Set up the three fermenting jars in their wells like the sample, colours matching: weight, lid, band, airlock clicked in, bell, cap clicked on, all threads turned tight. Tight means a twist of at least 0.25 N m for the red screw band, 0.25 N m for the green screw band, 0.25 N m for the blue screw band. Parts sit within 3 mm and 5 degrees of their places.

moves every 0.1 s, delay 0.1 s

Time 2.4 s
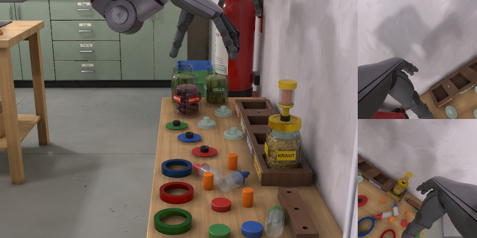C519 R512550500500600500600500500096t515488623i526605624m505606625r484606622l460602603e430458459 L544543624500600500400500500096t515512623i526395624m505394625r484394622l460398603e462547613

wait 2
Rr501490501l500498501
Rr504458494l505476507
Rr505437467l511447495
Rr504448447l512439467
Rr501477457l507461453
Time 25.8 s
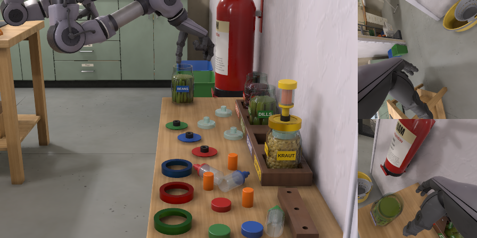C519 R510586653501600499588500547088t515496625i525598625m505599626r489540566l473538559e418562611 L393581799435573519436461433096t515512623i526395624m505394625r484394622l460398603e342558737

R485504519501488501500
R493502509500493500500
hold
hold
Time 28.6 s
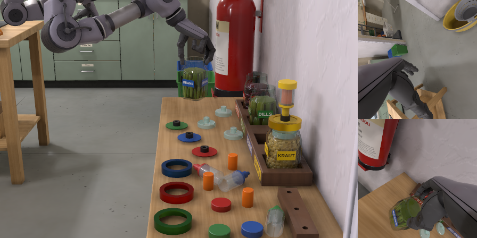C519 R512584636499600501599501515057t515511624i524582625m505584626r488542556l472539551e419557595 L393581799435574519436461433096t515512623i526395624m505394625r484394622l460398603e342558737

R523493443499527499500
R523494442499527500500
R522495442499526500500
R523496442498525500500
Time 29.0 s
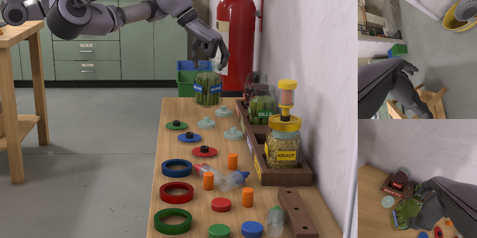C519 R522582612499600500597501476057t515511624i524582625m505584626r488542556l472539551e430542571 L392581799435574519436461433096t515512623i526395624m505394625r484394622l460398603e342558737

R523497443497523500500
R523497443497522501500
R524496443497520501500
R527495444497517501500
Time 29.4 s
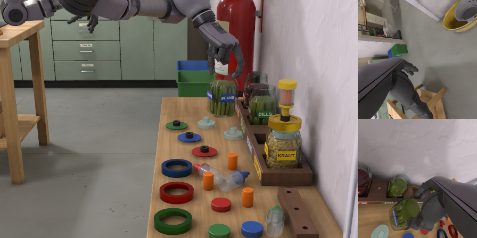C519 R531582588498600498583500444057t515511624i524582625m505584626r488542556l472539551e441525559 L393581799435574519436461433096t515512623i526395624m505394625r484394622l460398603e342558737

R531495447498514500500
R537496451500512498500
R540499458502509497500
R538503468502507497500
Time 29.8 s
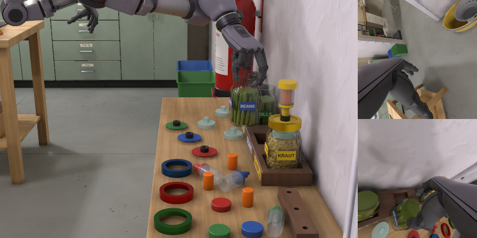C519 R546581563498600497567500426057t515511624i524582625m505584626r488542556l472539551e450521559 L393581799435574519436461433096t515512623i526395624m505394625r484394622l460398603e342558737

R535505477501505498500
R526505487501502499500
R517504493500501499500
R508502497
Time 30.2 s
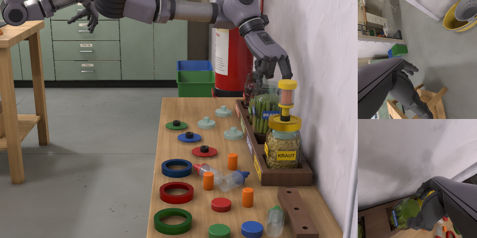C519 R559583554499600501563501422057t515511624i524582625m505584626r488542556l472539551e460529571 L393581799435573519436461433096t515512623i526395624m505394625r484394622l460398603e342558737

R503500500
hold
hold
hold
